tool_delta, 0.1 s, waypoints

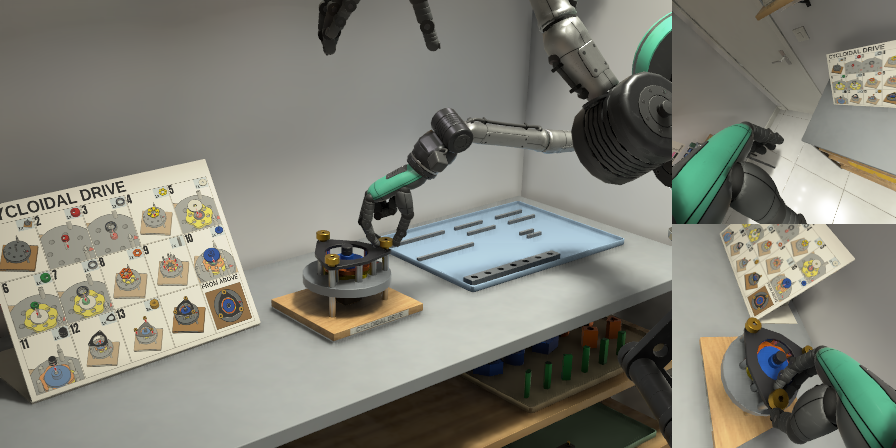R 88 639 1713, -1 100 0, -99 -1 13, 17, tips 14 31 124, 24 64 125, 6 62 125, -10 41 57, -21 40 52. L 52 207 1200, 0 100 -1, 100 0 3, 96, tips 15 12 123, 21 -106 124, 4 -106 125, -13 -107 122, -28 -104 102. Base. Camera 1572, 0 34 94, 100 0 0

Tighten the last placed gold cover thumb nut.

R502500498500500579485t504515495i498492498m501493497r500500500l500501499 L499500500500501500500 B500500500
